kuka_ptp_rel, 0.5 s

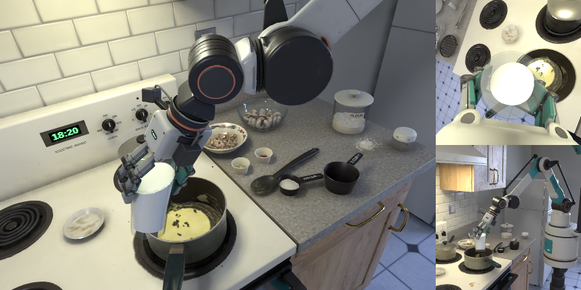R joints -18 40 131 -7 58 -118, 792 220 236, 53 6 -85, -55 -73 -40, 82. Torso joints 291. Camera 554 569 589, 24 -79 -57, -97 -24 -7

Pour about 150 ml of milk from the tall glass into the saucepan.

PTP_REL {A1 1.49, A2 0.98, A3 3.14, A4 6.07, A5 -2.82, A6 -1.52}
GRIP(72.4)
